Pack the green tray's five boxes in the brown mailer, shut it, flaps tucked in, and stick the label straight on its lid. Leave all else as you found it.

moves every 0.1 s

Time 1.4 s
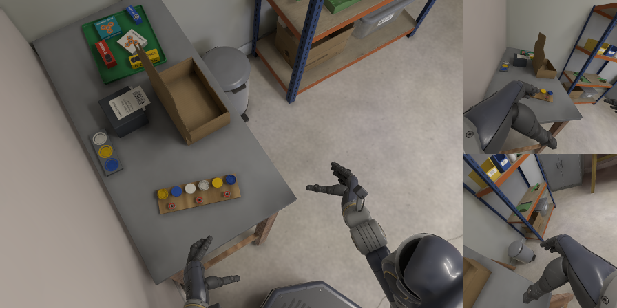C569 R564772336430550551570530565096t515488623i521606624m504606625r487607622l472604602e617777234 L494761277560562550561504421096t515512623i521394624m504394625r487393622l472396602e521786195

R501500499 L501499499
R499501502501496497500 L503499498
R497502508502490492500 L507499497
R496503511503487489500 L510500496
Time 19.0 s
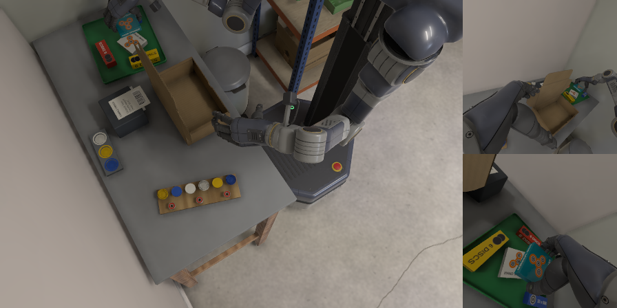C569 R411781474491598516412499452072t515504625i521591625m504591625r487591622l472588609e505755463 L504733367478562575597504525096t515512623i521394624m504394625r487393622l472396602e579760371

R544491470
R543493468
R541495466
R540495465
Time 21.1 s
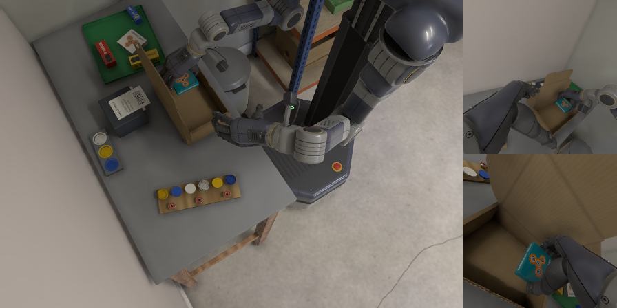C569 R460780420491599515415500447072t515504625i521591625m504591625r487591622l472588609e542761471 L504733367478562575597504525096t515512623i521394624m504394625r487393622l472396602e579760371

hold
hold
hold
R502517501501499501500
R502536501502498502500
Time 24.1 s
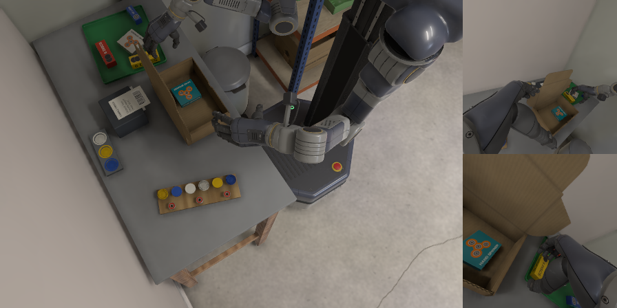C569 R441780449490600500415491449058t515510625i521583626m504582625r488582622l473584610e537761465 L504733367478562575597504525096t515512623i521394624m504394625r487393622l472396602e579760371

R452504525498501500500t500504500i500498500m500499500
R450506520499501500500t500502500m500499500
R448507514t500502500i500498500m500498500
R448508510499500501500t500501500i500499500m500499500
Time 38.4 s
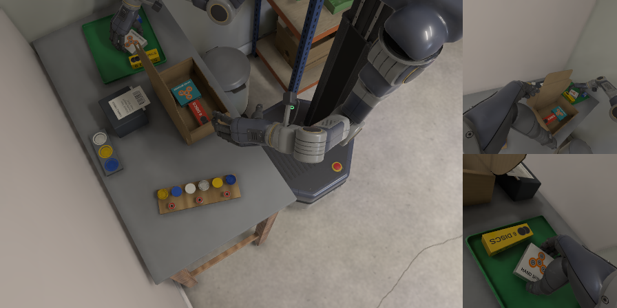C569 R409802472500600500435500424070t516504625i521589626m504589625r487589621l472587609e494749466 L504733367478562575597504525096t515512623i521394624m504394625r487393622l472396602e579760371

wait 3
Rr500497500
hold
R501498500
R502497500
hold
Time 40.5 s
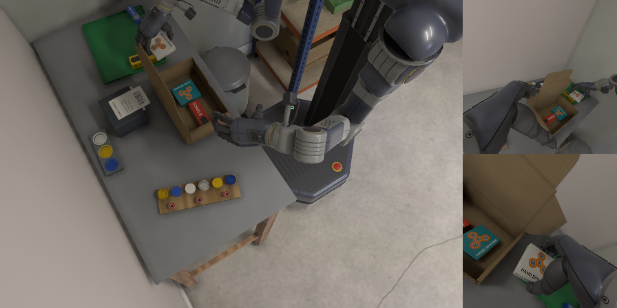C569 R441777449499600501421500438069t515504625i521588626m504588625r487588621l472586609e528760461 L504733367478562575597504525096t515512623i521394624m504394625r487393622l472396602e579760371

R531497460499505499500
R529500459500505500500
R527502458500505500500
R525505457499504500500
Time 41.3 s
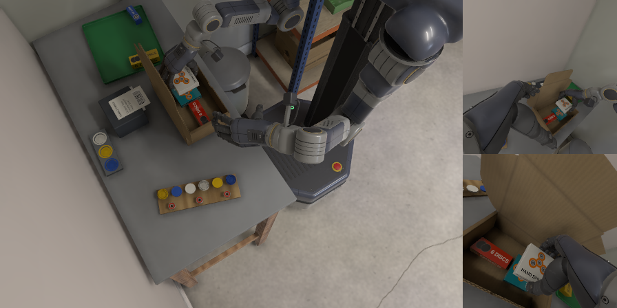C569 R460779420500600501415500448069t515504625i521588626m504588625r487588621l472586609e542761470 L504733367478562575597504525096t515512623i521394624m504394625r487393622l472396602e579760371

hold
hold
hold
R500500501
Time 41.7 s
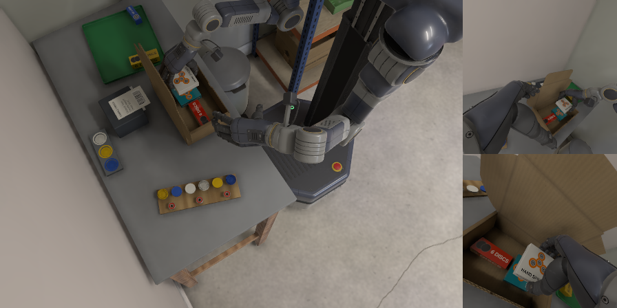C569 R460779420500600500415500448069t515504625i521588626m504588625r487588621l472586609e542761470 L504733367478562575597504525096t515512623i521394624m504394625r487393622l472396602e579760371

hold
hold
hold
R501515502499499500500t500511500i499495500
R501530502498499501500
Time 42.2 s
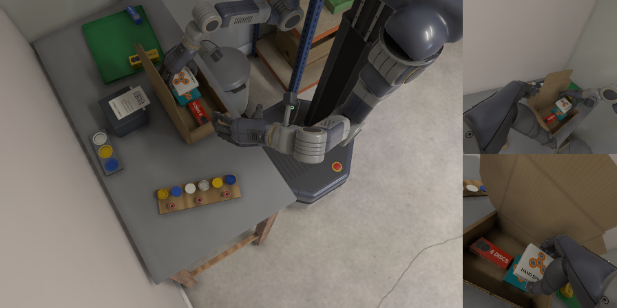C569 R460782420500600500415500447069t515504625i521588626m504588625r487588621l472586609e543760471 L504733367478562575597504525096t515512623i521394624m504394625r487393622l472396602e579760371

R501534502498499501500
R501529501
R501521501
R501513500t500508500i500497500m501497499r501498500
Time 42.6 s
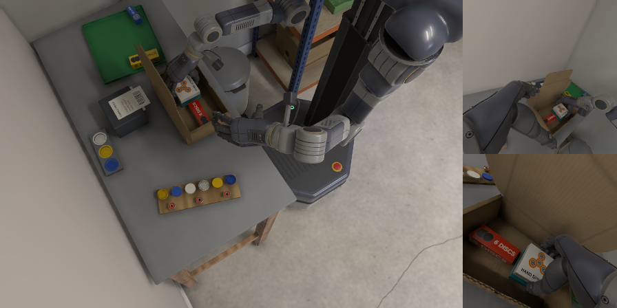C569 R460795420500600498416499446069t515504625i520588626m503588625r487588621l472586609e547760474 L504733367478562575597504525096t515512623i521394624m504394625r487393622l472396602e579760371

R501506500t500503500i500499500m500499500r500499500
Rt500499500i500501500m500501500r500501500l500501500
Rt500498500i500502500m500502500r500502500l500503500
Rt500497500i500504500m500504500r500504500l500504500
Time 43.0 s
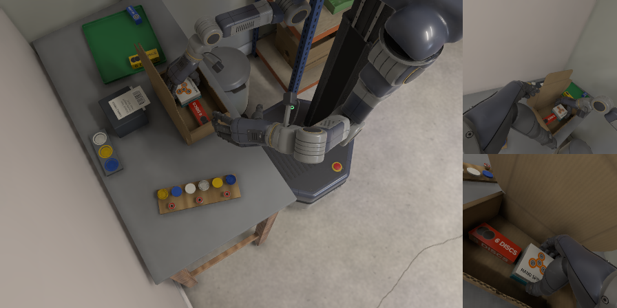C569 R460797420499600498416499446071t516503624i521589626m504589625r487588621l472586609e547759475 L504733367478562575597504525096t515512623i521394624m504394625r487393622l472396602e579760371

Rt500496500i500504500m500505500r500505500l501502500
Rt500495500i500506500m500507500r500508500l500510497
Ri500505500l500508497
hold
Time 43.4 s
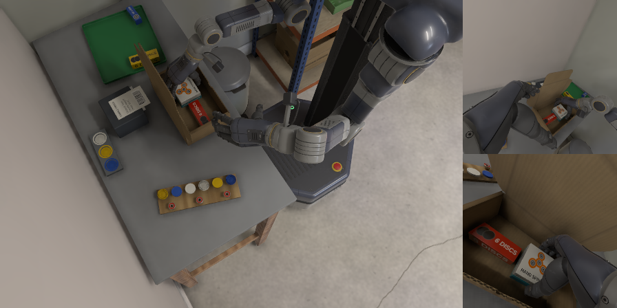C569 R460797420499600498416499446082t515498624i521595626m504595625r487595621l473594607e547759475 L504733367478562575597504525096t515512623i521394624m504394625r487393622l472396602e579760371

Rl500502499
hold
hold
R500478501t500508500i500492500m500491500r500491500l500494502
R499458504500498500500t500512500i500489500m500488500r500487500
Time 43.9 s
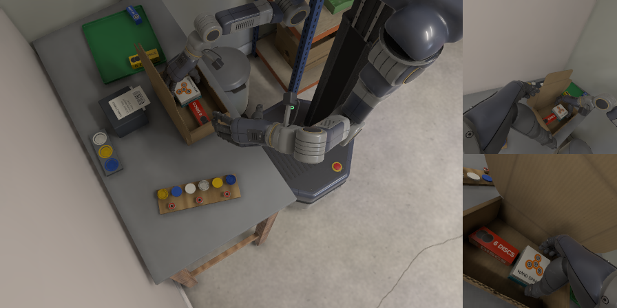C569 R460793420499600498416498446083t516498625i521595626m504595625r487596621l472597606e547760474 L504733367478562575597504525096t515512623i521394624m504394625r487393622l472396602e579760371

R495461518500492500500t499511500i500489500m500488500r500488500l500492503
R491474533499486500500t499510500i500491500m500495500r500495500l500490502
R487485539499483500500t500504500i500496500m500495500r500495500
R484493538499482500500t500503500i500496500
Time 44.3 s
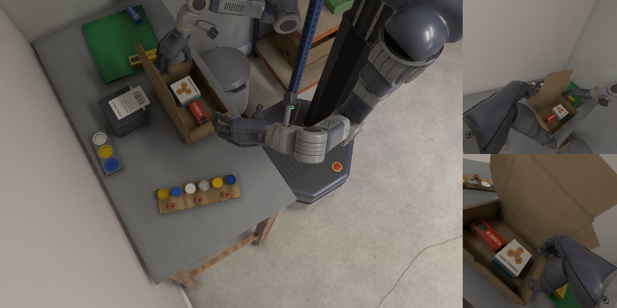C569 R455781432500600497427498432058t515511625i521583626m504584625r487584621l472584609e542761468 L504733367478562575597504525096t515512623i521394624m504394625r487393622l472396602e579760371

R483497535499482501500i500499500m500499500r500497500l500499500
R483499532499482501500t500505500i500496500m500499500
R483501528499482501500t500501500i500499500
R482502525499482501500t500505500i500497500m500497500
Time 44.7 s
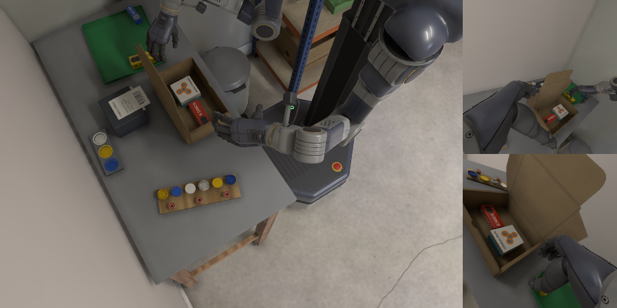C569 R446780447500600494451495413052t515514625i521580626m504582625r487581621l472583609e527760461 L504733367478562575597504525096t515512623i521394624m504394625r487393622l472396602e579760371

R482503522499482501500t500499500i500501500m500499500
R482503519499482501500
R482504515500482501500
R482505512500482501500
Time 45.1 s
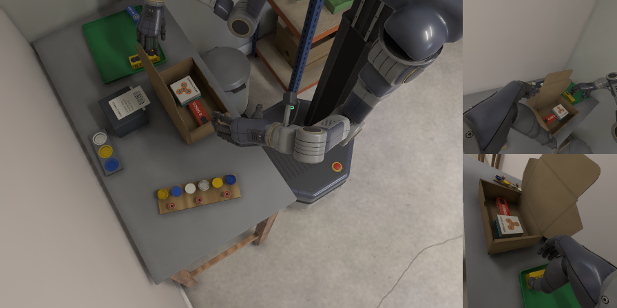C569 R437782454500600493477493403052t515513625i521580626m504581625r487581621l472583609e509756460 L504733367478562575597504525096t515512623i521394624m504394625r487393622l472396602e579760371

R482506509499482501500
R482506507499482501500
R483506504499483501500
R484506501499483501500
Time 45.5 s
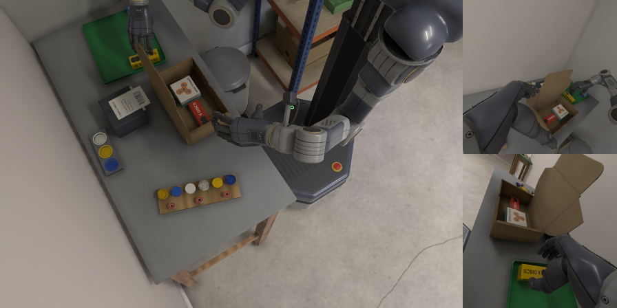C569 R429785457502600491503491400053t515513625i521580626m504581625r487581621l472583609e495749464 L504733367478562575597504525096t515512623i521394624m504394625r487393622l472396602e579760371

R486506498499482501500
R487506497499482501500
R487506496499483501500
R489505495500484501500
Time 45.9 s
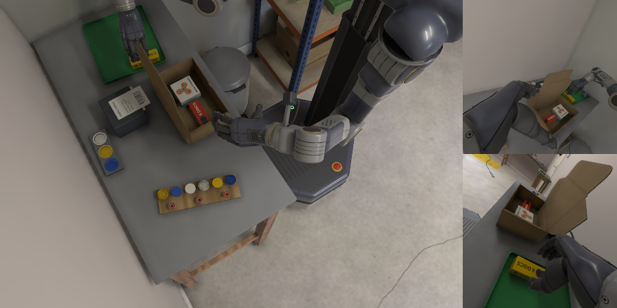C569 R423788455504599490530489405053t515513625i521580626m504581625r487581621l472583609e484741467 L504733367478562575597504525096t515512623i521394624m504394625r487393622l472396602e579760371

R494502497500490501500
R499500499
hold
R502499499
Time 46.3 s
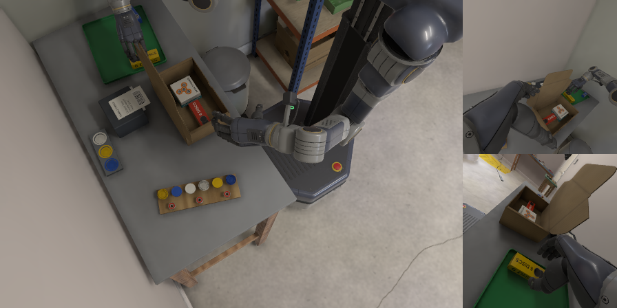C569 R422789455504599490536490407053t515513625i521580626m504581625r487581621l472583609e480737469 L504733367478562575597504525096t515512623i521394624m504394625r487393622l472396602e579760371

hold
hold
R502499499
R502499498
hold
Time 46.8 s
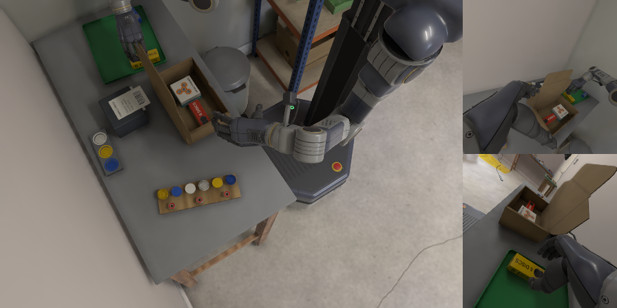C569 R422789455504599490536490407053t515513625i521580626m504581625r487581621l472583609e480737468 L504733367478562575597504525096t515512623i521394624m504394625r487393622l472396602e579760371

hold
hold
R502510500
R502522500
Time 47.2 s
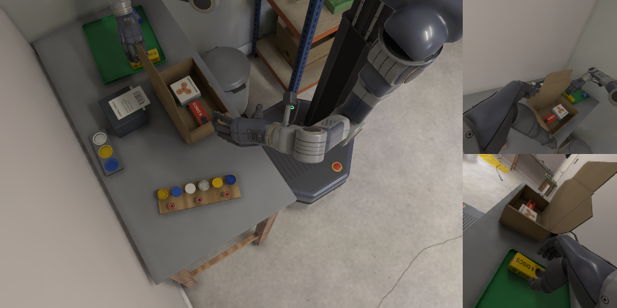C569 R422792454504599490535490407053t515513625i521580626m504581625r487581621l472583609e480737468 L504733367478562575597504525096t515512623i521394624m504394625r487393622l472396602e579760371

R502525500500499500500
R501521500
R501512500
hold
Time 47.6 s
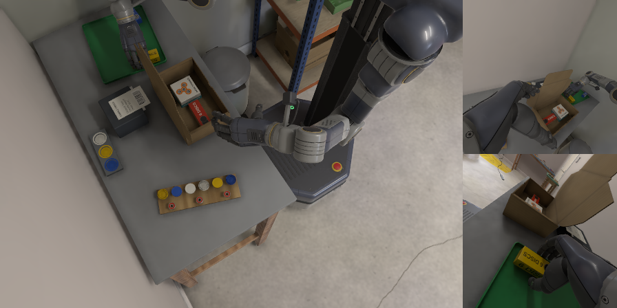C569 R422800454504599490536489407053t515513625i521581626m504581625r487581621l472583609e479736470 L504733367478562575597504525096t515512623i521394624m504394625r487393622l472396602e579760371

hold
Rt500504500i500496500m500496500r500496500l500496500
Rt500512500i500488500m500488500r500488500l500489500
Ri500488500m500488500r500488500l500489500
Rt500503500i500498500m500499500r500494500l500494500
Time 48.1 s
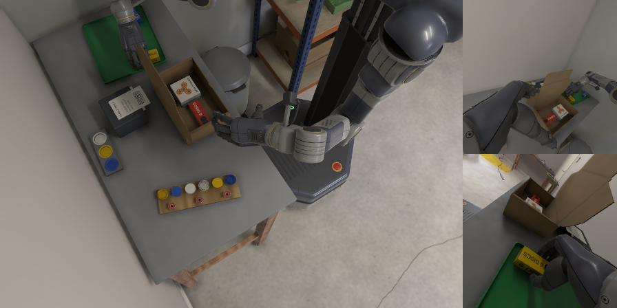C569 R422800454504599490536490407035t515522625i521571626m504571626r487572622l472574609e479736470 L504733367478562575597504525096t515512623i521394624m504394625r487393622l472396602e579760371

Rt501505499i500498499m500500499r500496500l500496500
Rt501510498i500496499m500500499r500499500
Ri500495499
Rt500511498i500494499m500496500r500498499l500497500
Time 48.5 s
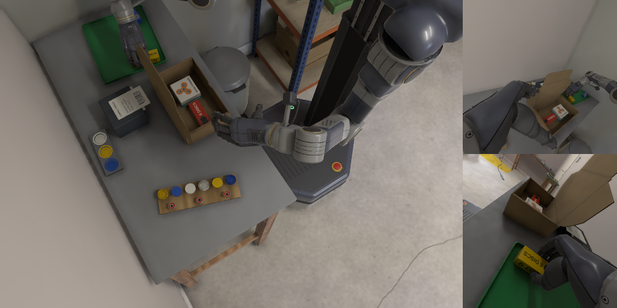C569 R422800454504599490536490407033t516523624i521571625m504572625r487570622l472571609e479736470 L504733367478562575597504525096t515512623i521394624m504394625r487393622l472396602e579760371

Ri500493499l500497500
hold
Rm500497499
R501496500500501500500t500511497l500499500
R502483500500503500500
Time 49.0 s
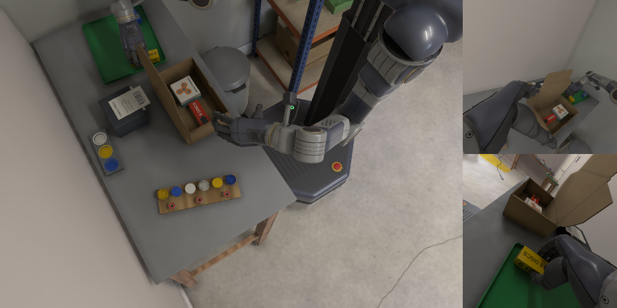C569 R422799454504599490535489407032t516524624i521570626m504570625r487570621l472567609e479736470 L504733367478562575597504525096t515512623i521394624m504394625r487393622l472396602e579760371

R504470499500506500500
R510467499500511500500
R517470499500516500500
R523475498500518500500
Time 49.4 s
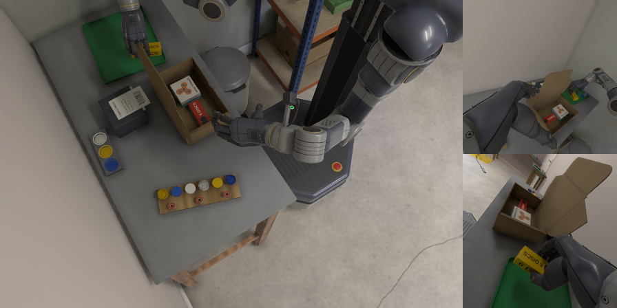C569 R427786454502599490517490402032t516524624i521570626m504570625r487570621l472567609e488744466 L504733367478562575597504525096t515512623i521394624m504394625r487393622l472396602e579760371

R526478495500517500500
R528481492500517500500e533519484
R529484489500517500500
R529487485500517500500
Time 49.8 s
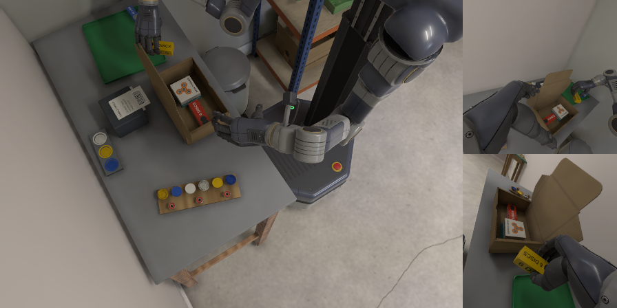C569 R439779450499599490491490401032t516524624i521570626m504570625r487570621l472567609e503753460 L504733367478562575597504525096t515512623i521394624m504394625r487393622l472396602e579759371

R529489482500517500500
R529490479500518500500
R528492476500518500500
R527495472500517500500
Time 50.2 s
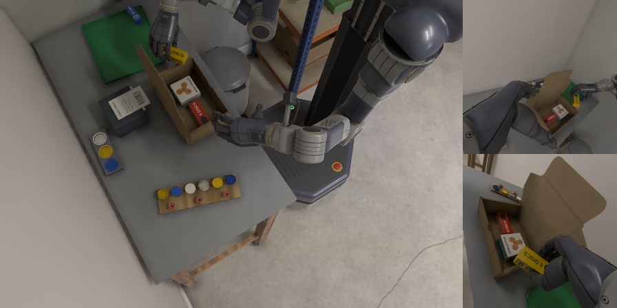C569 R451775441496600491464490407032t516524624i521570626m504570625r487570621l472567609e524760460 L504733367478562575597504525096t515512623i521394624m504394625r487393622l472396602e579759371

R526497469500517500500
R524499467500517500500
R523500465499517500500t499510498i500493498m501497499r501499500
R522502463499518500500
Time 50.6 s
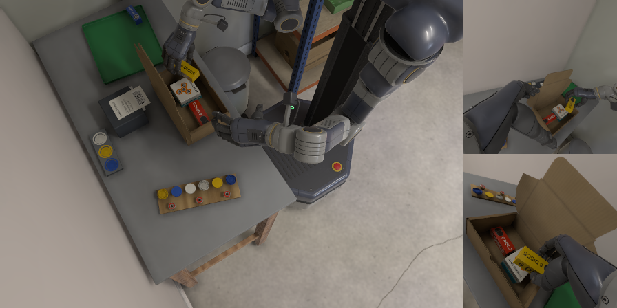C569 R461775428494600492445491417032t516524624i521570626m504570625r487570621l472567609e543760469 L504733367478562575597504525096t515512623i521394624m504394625r487393622l472396602e579759371

R520504461499518500500
R519505458499517500500
R518505457500517500500
R517506456500518500500
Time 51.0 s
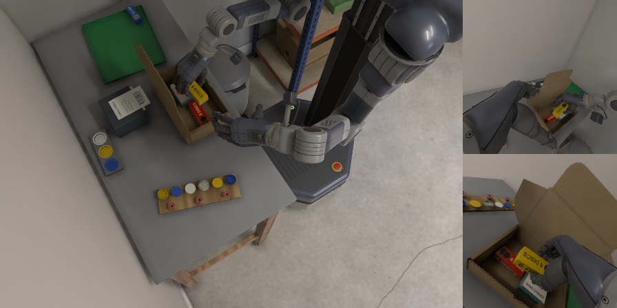C569 R470778408492600495423491437032t515523624i521570625m504570625r488570621l472567609e547759477 L504733367478562575597504525096t515512623i521394624m504394625r487393622l472396602e579759371

R515507458499517501500
R509504474499511501500
hold
hold
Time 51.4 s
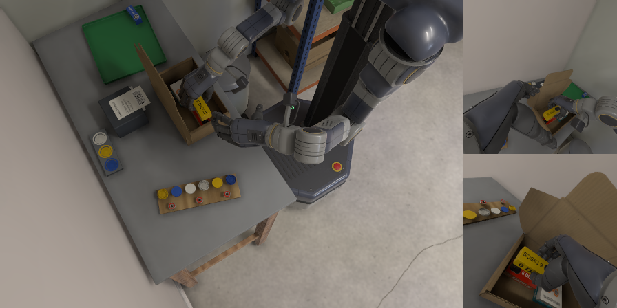C569 R474780398491599495415490448032t515523624i521570625m504570625r488570621l472567609e542760475 L504733367478562575597504525096t515512623i521394624m504394625r487393622l472396602e579759371

hold
Rt501511498
hold
R500499502
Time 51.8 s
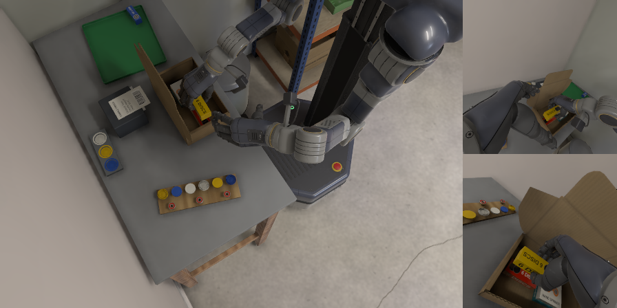C569 R473780399491599495415490448032t515523624i521570625m504570625r488570621l472567609e542760475 L504733367478562575597504525096t515512623i521394624m504394625r487393622l472396602e579759371

hold
hold
hold
R501513501501499499500
